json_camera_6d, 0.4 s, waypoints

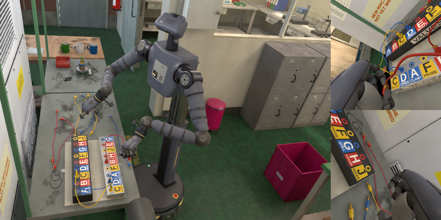R -494 45 1761, -30 67 68, -76 27 -59, 35, tips 15 12 111, 15 81 112, 6 44 74, -10 40 66, -22 39 60. L -202 268 1507, -4 96 28, 80 -14 58, 3, tips 20 -33 107, 20 -56 107, 7 -45 62, -10 -43 55, -22 -42 50. Base. Camera 1237, 14 -82 -55
{"right": {"position": [-0.494, 0.045, 1.761], "rotation": [0.581, 0.692, -0.429, -0.758, 0.268, -0.595], "gripper": 0.035, "thumb": [0.015, 0.012, 0.111], "index": [0.015, 0.081, 0.112], "middle": [0.006, 0.044, 0.074], "ring": [-0.010, 0.040, 0.066], "little": [-0.022, 0.039, 0.060]}, "left": {"position": [-0.202, 0.268, 1.507], "rotation": [-0.597, -0.245, 0.764, 0.802, -0.135, 0.583], "gripper": 0.003, "thumb": [0.020, -0.033, 0.107], "index": [0.020, -0.056, 0.107], "middle": [0.007, -0.045, 0.062], "ring": [-0.010, -0.043, 0.055], "little": [-0.022, -0.042, 0.050]}, "base": [0.000, 0.000, 0.000]}

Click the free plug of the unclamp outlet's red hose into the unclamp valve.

{"right": {"position": [-0.495, 0.046, 1.762], "rotation": [0.582, 0.692, -0.427, -0.758, 0.272, -0.592], "gripper": 0.035, "thumb": [0.015, 0.012, 0.111], "index": [0.015, 0.081, 0.112], "middle": [0.006, 0.044, 0.074], "ring": [-0.010, 0.040, 0.066], "little": [-0.022, 0.039, 0.060]}, "left": {"position": [-0.262, 0.266, 1.494], "rotation": [-0.682, -0.457, 0.571, 0.710, -0.230, 0.665], "gripper": 0.000, "thumb": [0.018, -0.040, 0.102], "index": [0.021, -0.046, 0.101], "middle": [0.007, -0.045, 0.063], "ring": [-0.010, -0.043, 0.055], "little": [-0.021, -0.042, 0.051]}, "base": [0.000, 0.000, 0.001]}
